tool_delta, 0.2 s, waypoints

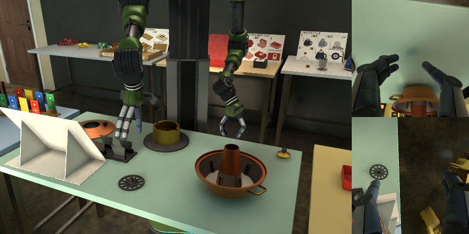R -150 434 888, -12 95 -28, -26 -30 -92, 126, tips 0 -75 146, 12 74 147, -12 74 147. L 265 658 1315, -9 97 -20, 92 0 -40, 48, tips 0 33 146, 12 -32 146, -12 -32 147. Base. Camera 736, 0 40 92, 100 1 0

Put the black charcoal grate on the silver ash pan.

R495496499501501500500t500500500i500500500m500500500 L500496498500500500499t500500499i500500500m500500500 B499499500
